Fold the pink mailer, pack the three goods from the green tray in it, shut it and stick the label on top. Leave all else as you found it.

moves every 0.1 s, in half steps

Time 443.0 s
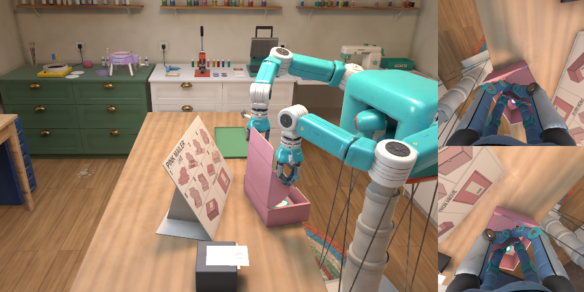C526 R535648555500600499598500479000t500494622i510500621m500505623r492500622e561581622 L554648495500600500425499433000t500506621i508500622m500494623r492500622e607606448

R515500474502562501500 L501500531502436501500e487496520
R516502477499558504500 L502502530499440504500e488498519
R527512491494536521500t499530472i465500465m499461452r538500459e508474503 L519512525494462521500e508510493
R542524505490514538500t499530472m499461451e510462523 L538524520490486538500e523518467
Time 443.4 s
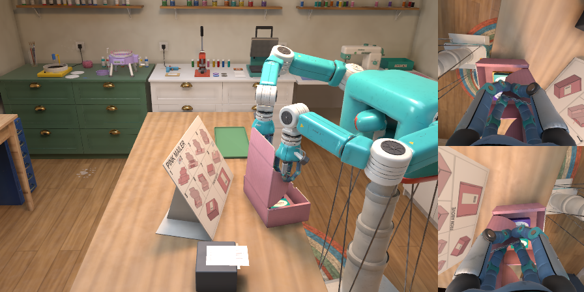C526 R539649551493600498582504443000t500494622i510500621m500506623r492500622e562578620 L555649500493600498458495409000t500506621i508500622m500494623r492500622e607607449

R547532512488502547500t499530472m499461451 L547532514487500548500
R544536512487500548500t499530472m499461451 L544536512484502549500
R541540512487500548500t499530472m498461451 L540540511486500547500
R538542510487500548500t499530472m498461451 L535544510487500548500
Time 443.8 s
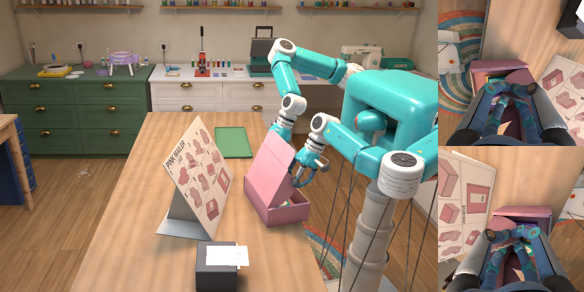C526 R547656554459590489576527441000t500494622i510500621m500506623r492500622e563574623 L563656503459590489464472411000t500506621i508500622m500494623r492500622e612612442

R532546508489500550500t499530472m498461451 L534546509484502549500i460499457r539499457
R528548507489498550500t499530472m498461451 L531550506483504548500
R525548507490496551500t499530472m498461451 L525552504481504546500
R521546506493496548500t499530472i465500466m498461451 L522548505481504544500
